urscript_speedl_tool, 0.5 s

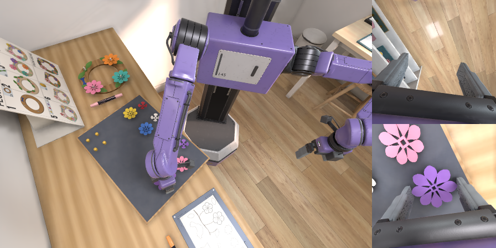R -38 706 150, 0 100 0, 40 0 -92, 83. L 526 650 232, 1 100 0, 100 -1 -6, 94. Base. Camera 739, 5 88 48, 100 -6 0

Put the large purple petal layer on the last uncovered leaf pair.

speedl(in_tool([-0.055, -0.210, -0.042, 0.01, 0.01, -0.18]), a=5) # right
rq_move(41) # right
speedl(in_tool([0.000, 0.000, 0.000, 0.00, 0.00, 0.00]), a=5) # left
rq_move(0) # left
set_base([0.000, 0.000, 0.000])
